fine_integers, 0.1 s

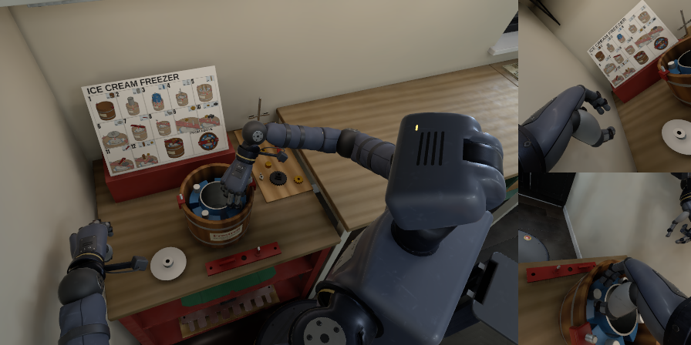R 487 -52 186, 2 2 -100, -24 97 2, 32, tips 15 23 124, 23 71 125, 7 70 126, -10 40 66, -22 39 59. L 590 314 296, 29 -18 -94, -80 49 -34, 32, tips 14 -24 124, 24 -70 125, 6 -71 125, -10 -40 66, -21 -39 60. Base. Camera 105 395 1063, 36 -51 -78, -77 -64 6
48660,-5187,18582,-3750,30928,328,3233,1520,2314,12407,2347,7075,12503,658,7019,12564,-969,4026,6572,-2159,3893,5931,58964,31376,29626,-14383,25580,-4504,3190,1444,-2354,12398,2353,-6988,12547,585,-7100,12529,-974,-4048,6612,-2097,-3894,5961,0,0,0

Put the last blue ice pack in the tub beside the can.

48733,-5311,16834,-3628,30939,330,3224,1521,2310,12403,2348,7054,12499,655,7012,12567,-970,4030,6583,-2120,3899,5858,58967,31411,29612,-14383,25578,-4507,3184,1458,-2361,12400,2352,-7076,12540,585,-7094,12532,-977,-4048,6627,-2152,-3903,5906,2,0,0
